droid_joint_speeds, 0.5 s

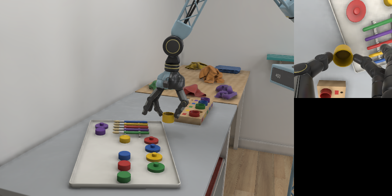R joints 7 38 -5 118 8 24 12, 623 -105 102, 1 0 -100, 87 -50 1, 46, tips 0 -35 176, 30 95 176, 0 34 178, -30 95 176. Torso joints 554. Base. Camera 962 1182 510, -18 -95 -25, -98 18 4

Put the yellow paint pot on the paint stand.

[0.55, -0.14, 0.06, 0.30, -0.06, -0.16, -0.44, 0.79, 0.000, 0.000, 0.000, 0.000, 0.000, 0.000, 0.000, 0.000, 0.000, 0.000, 0.000, 0.000, 0.000, 0.000, 0.000, 0.000]
